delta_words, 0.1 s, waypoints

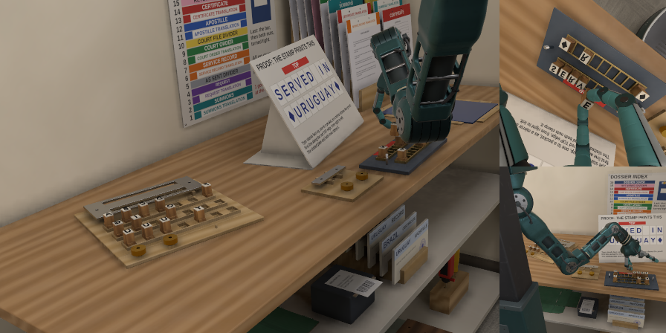R 333 438 1461, 1 98 20, -56 18 -81, 86, tips 0 -121 128, 14 8 150, -14 8 150. Base. Camera 519, -3 34 94, 100 8 0

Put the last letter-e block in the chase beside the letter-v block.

R right 0 cw 1 close 15t500500500i494497497m506497497 B500500500
